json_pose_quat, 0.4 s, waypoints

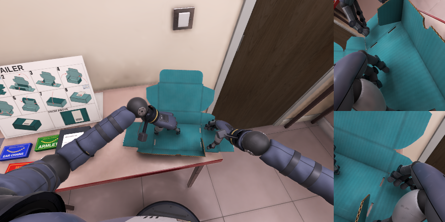R 451 -118 42, -5 40 -92, 99 11 -1, 75, tips 17 2 124, 21 92 125, 4 92 125, -12 93 122, -28 94 107. L 457 58 16, 8 1 -100, -18 98 0, 52, tips 15 -1 124, 15 -92 125, 6 -44 75, -10 -40 66, -21 -39 60. Base. Head 9 54. Camera 118 10 661, 58 9 -81, 15 -99 0
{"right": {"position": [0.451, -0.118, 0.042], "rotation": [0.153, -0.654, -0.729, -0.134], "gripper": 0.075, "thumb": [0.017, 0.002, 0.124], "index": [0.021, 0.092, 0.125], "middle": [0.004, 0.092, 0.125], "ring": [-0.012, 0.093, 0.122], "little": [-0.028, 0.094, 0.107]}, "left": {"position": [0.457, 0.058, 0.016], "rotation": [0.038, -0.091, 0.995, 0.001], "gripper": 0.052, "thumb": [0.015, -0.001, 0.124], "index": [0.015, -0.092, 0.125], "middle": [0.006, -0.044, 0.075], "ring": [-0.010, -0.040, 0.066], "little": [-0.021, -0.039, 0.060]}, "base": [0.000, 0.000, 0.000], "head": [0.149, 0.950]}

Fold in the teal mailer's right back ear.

{"right": {"position": [0.512, -0.179, 0.033], "rotation": [0.201, -0.609, -0.750, -0.162], "gripper": 0.076, "thumb": [0.016, 0.001, 0.124]}, "left": {"position": [0.455, 0.060, 0.003], "rotation": [0.036, -0.089, 0.995, 0.003], "gripper": 0.037, "thumb": [0.017, -0.012, 0.125], "index": [0.016, -0.084, 0.127]}}
